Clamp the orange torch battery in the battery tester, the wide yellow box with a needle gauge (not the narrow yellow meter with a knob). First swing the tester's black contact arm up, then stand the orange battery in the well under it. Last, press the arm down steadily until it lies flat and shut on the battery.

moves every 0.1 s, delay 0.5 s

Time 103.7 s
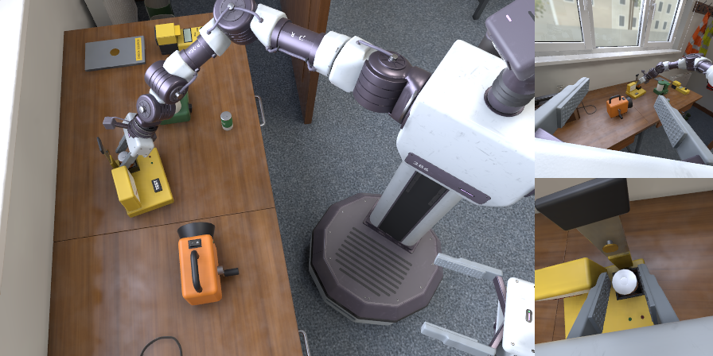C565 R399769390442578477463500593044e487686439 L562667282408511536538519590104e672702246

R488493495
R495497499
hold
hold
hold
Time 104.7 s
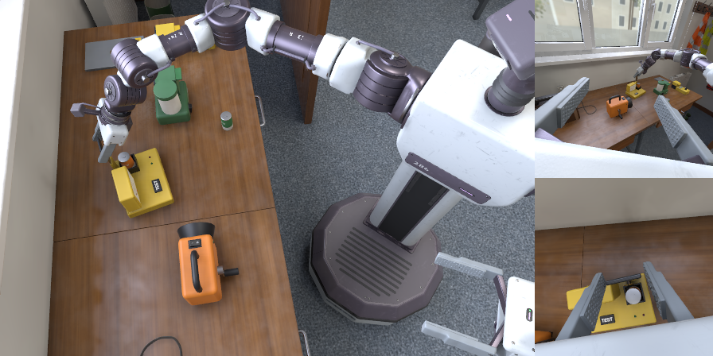C565 R392750387448583479463500593057e482680431 L563666282408511536538519590104e672702246

hold
R507498502500500501497
R513499504499500502500
R520502507499500503500
R523504508498499503500
R524508508498499503500
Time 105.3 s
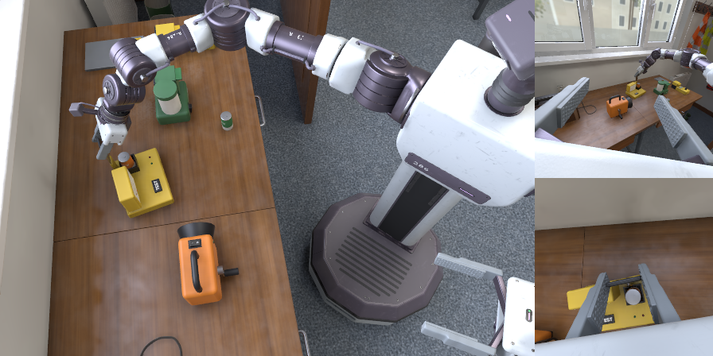C565 R391750387449583479462500593044e482680430 L562667282408511536538519590104e672702246

R522511508498500503500
R520515507498500503500
R518517506498500503500
R515520505498500503500
R513521504498500503500
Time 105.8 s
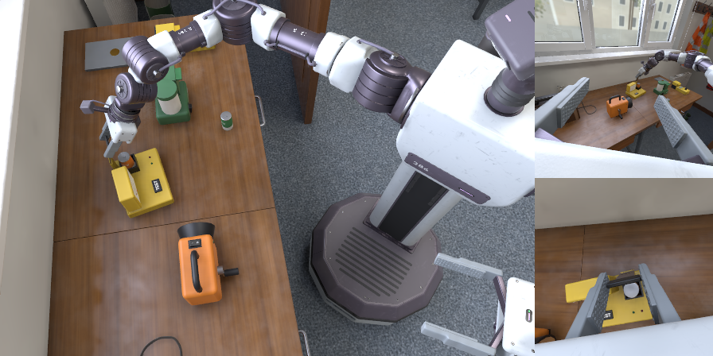C565 R396750389445580478463500593044e487683439 L562667282408511536538519590104e672702246

R509520503498499503500
R506517502499499503500
R503514501499499502500
R502511500
R501508500499499500500
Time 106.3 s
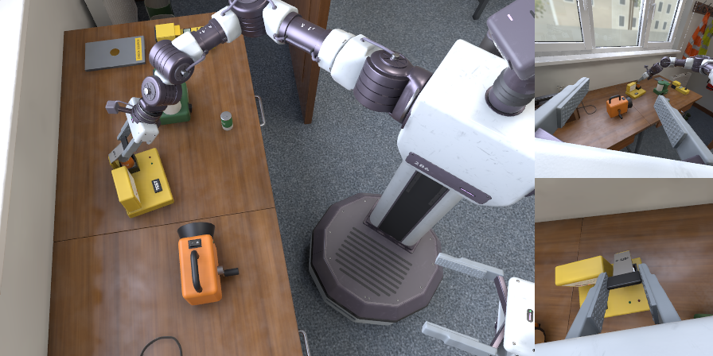C565 R405757392439576476463500593044e494688448 L563667282408511536538519590104e671702246

R501506499
R500505499
R500505499499500500500
R500504499
R500504499
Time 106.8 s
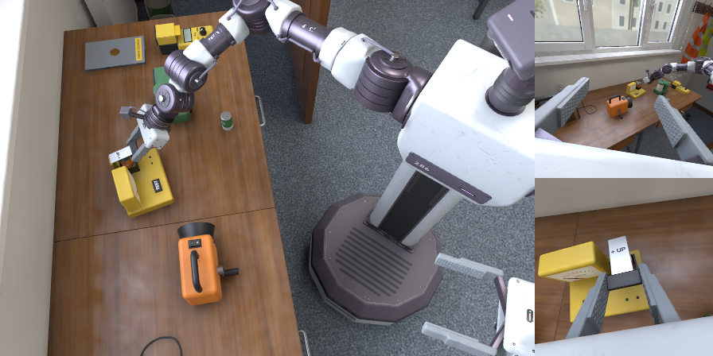C565 R407765393436573474463500593044e496689451 L563667282408511536538519590104e671702246

R500504500
hold
hold
hold
hold
